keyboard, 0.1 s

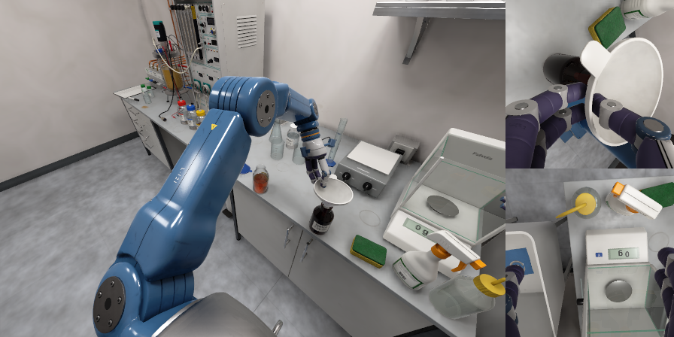R 566 308 185, 1 100 1, -73 0 69, 126, tips 0 -75 146, 12 74 147, -12 74 147. L 222 455 429, 27 79 -55, 23 -60 -76, 0, tips 0 6 145, 12 -10 146, -12 -7 146. Camera 645, -1 67 74, 100 1 0

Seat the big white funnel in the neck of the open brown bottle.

L> thumb 0 7 3 index 0 -4 2 middle 0 -5 2
